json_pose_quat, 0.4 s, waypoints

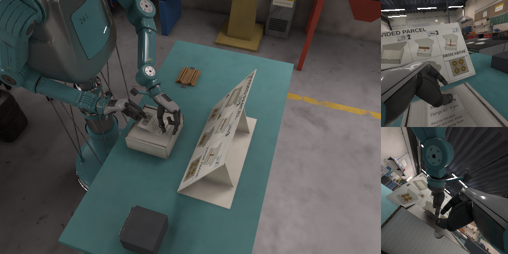R 356 -197 93, 82 -2 -57, 56 -9 82, 6, tips 15 32 124, 16 61 125, 6 44 74. L 473 -225 85, 12 -59 -80, -98 8 -20, 14, tips 12 -28 123, 16 -69 126, 6 -43 74. Base. Camera 766 -927 1057, -18 60 -78, 96 27 -1
{"right": {"position": [0.356, -0.197, 0.093], "rotation": [0.320, 0.657, 0.594, 0.337], "gripper": 0.006, "thumb": [0.015, 0.032, 0.124], "index": [0.016, 0.061, 0.125], "middle": [0.006, 0.044, 0.074]}, "left": {"position": [0.473, -0.225, 0.085], "rotation": [0.156, 0.622, -0.716, 0.274], "gripper": 0.014, "thumb": [0.012, -0.028, 0.123], "index": [0.016, -0.069, 0.126], "middle": [0.006, -0.043, 0.074]}, "base": [0.000, 0.000, 0.000]}

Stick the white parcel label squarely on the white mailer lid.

{"right": {"position": [0.357, -0.197, 0.093], "gripper": 0.004, "thumb": [0.015, 0.034, 0.124]}, "left": {"position": [0.451, -0.216, 0.081], "rotation": [0.153, 0.623, -0.717, 0.274], "gripper": 0.019, "thumb": [0.013, -0.021, 0.125], "index": [0.015, -0.069, 0.126]}}
